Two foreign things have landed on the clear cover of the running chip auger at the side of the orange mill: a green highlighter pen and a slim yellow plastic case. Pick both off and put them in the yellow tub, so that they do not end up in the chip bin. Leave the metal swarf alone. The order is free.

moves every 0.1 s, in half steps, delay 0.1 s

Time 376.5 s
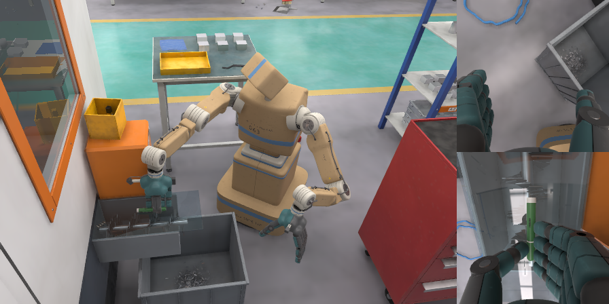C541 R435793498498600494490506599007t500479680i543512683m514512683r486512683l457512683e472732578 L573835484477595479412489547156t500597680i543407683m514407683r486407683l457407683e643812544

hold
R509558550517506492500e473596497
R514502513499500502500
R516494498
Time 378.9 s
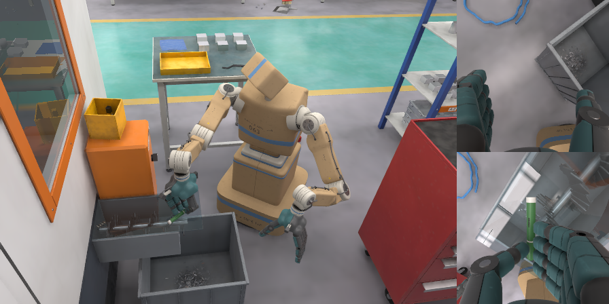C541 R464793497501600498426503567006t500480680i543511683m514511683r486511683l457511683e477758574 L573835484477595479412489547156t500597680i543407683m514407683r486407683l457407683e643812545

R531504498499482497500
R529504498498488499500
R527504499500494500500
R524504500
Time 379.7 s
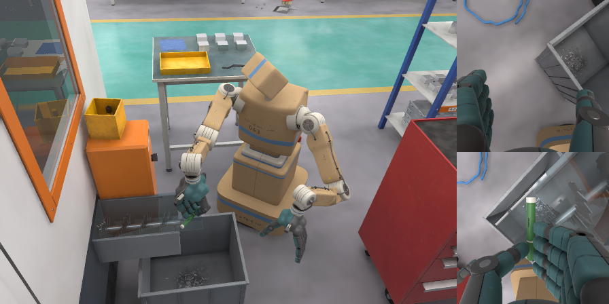C541 R474793494502600498418503557006t500480680i543511683m514511683r486511683l457511683e483756572 L573835484477595479412489547156t500597680i543407683m514407683r486407683l457407683e643812545

hold
hold
hold
hold
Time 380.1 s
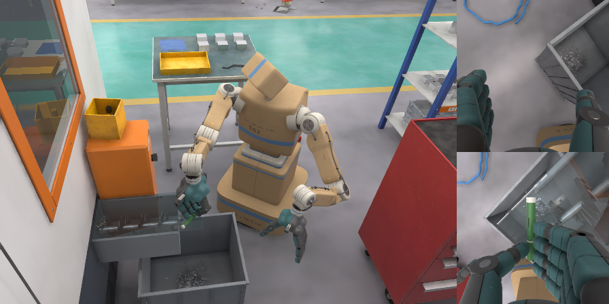C541 R474793494502600498418503556006t500480680i543511683m514511683r486511683l457511683e483756572 L573835484477595479412489547156t500597680i543407683m514407683r486407683l457407683e643812545

hold
hold
hold
hold
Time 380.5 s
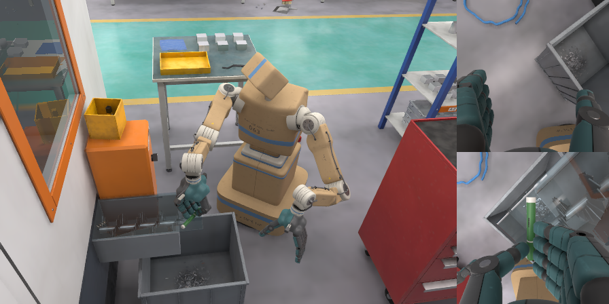C541 R474793494502600498418503556006t500480680i543511683m514511683r486511683l457511683e483756572 L573835484477595479412489547156t500597680i543407683m514407683r486407683l457407683e643812545

hold
hold
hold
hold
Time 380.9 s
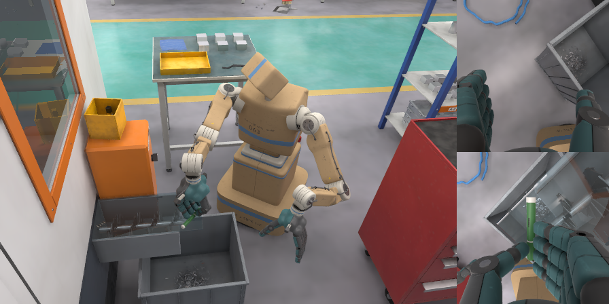C541 R474793494502600498418503556006t500480680i543511683m514511683r486511683l457511683e483756572 L573835484477595479412489547156t500597680i543407683m514407683r486407683l457407683e643812545

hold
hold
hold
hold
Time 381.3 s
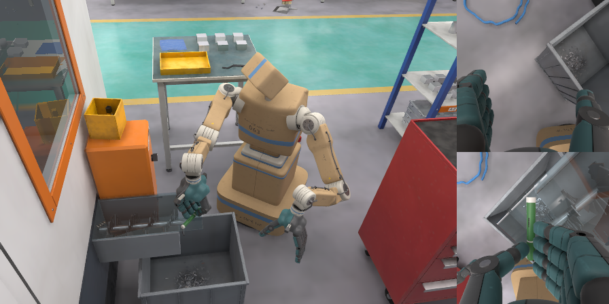C541 R474793494502600498418503556006t500480680i543511683m514511683r486511683l457511683e483756572 L573835484477595479412489547156t500597680i543407683m514407683r486407683l457407683e643812545

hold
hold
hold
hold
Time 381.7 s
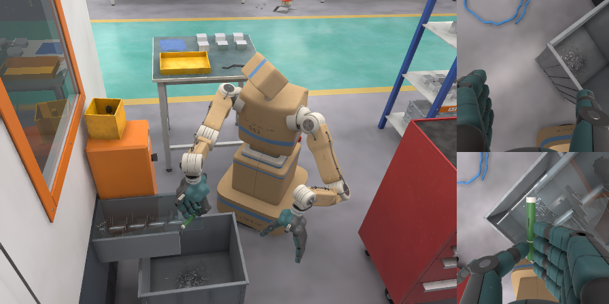C541 R474793494502600498418503556006t500480680i543511683m514511683r486511683l457511683e483756572 L573835484477595479412489547156t500597680i543407683m514407683r486407683l457407683e643812545

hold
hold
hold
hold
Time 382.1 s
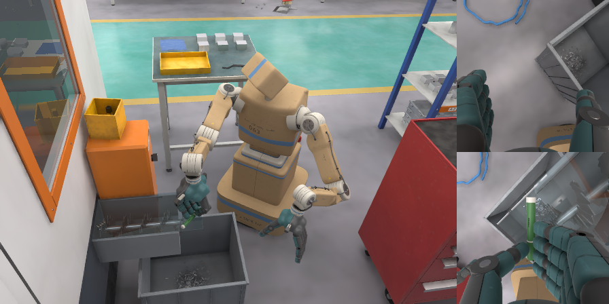C541 R474793494502600498418503556006t500480680i543511683m514511683r486511683l457511683e483756572 L573835484477595479412489547156t500597680i543407683m514407683r486407683l457407683e643812545

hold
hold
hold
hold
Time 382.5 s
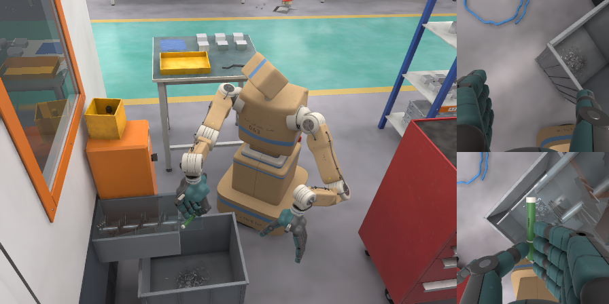C541 R474793494502600498418503557006t500480680i543511683m514511683r486511683l457511683e483756572 L573835484477595479412489547156t500597680i543407683m514407683r486407683l457407683e643812545

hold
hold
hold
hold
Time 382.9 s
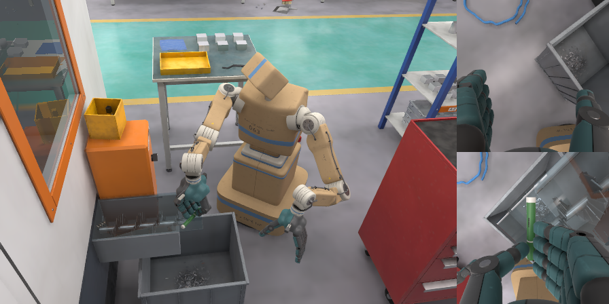C541 R474793494502600498418503557006t500480680i543511683m514511683r486511683l457511683e483756572 L573835484477595479412489547156t500597680i543407683m514407683r486407683l457407683e643812545

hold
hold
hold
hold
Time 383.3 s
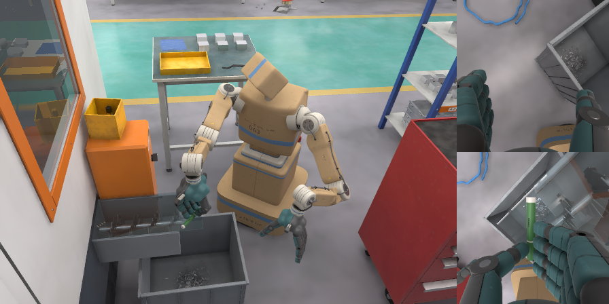C541 R474793494502600498418503557006t500480680i543511683m514511683r486511683l457511683e483756572 L573835484477595479412489547156t500597680i543407683m514407683r486407683l457407683e643812545

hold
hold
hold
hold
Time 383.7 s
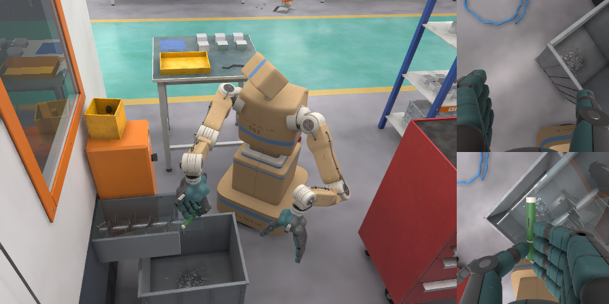C541 R474793494502600498418503557006t500480680i543511683m514511683r486511683l457511683e483756572 L573835484477595479412489547156t500597680i543407683m514407683r486407683l457407683e643812545

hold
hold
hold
R504502506498500499500
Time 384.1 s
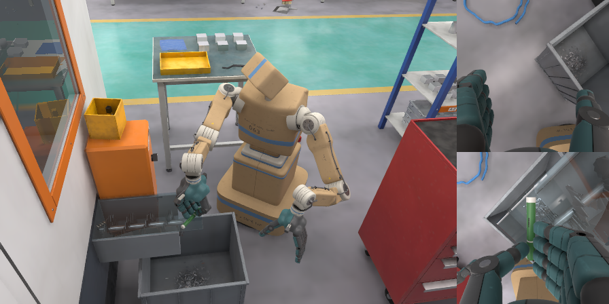C541 R474793494502600498418503557006t500480680i543511683m514511683r486511683l457511683e483756572 L573835484477595479412489547156t500597680i543407683m514407683r486407683l457407683e643812545

R506502507t500502500
R505502509t500501500m500499500r500499500l500499500
Rt500499500i500501500m500501500r500501500l500501500
Rt500499500i500502500m500502500r500502500l500502500
